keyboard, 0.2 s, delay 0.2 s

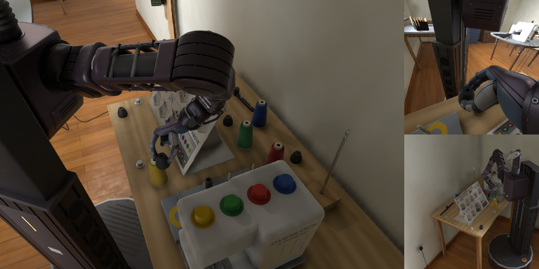R -121 584 487, -21 83 -52, -93 0 38, 28, tips 13 17 104, 20 57 105, 5 58 105, -8 35 47, -18 35 43. Base. Camera 769, -2 72 70, 100 2 0

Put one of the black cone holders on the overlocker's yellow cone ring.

> d14 r2 s30 q4 x15
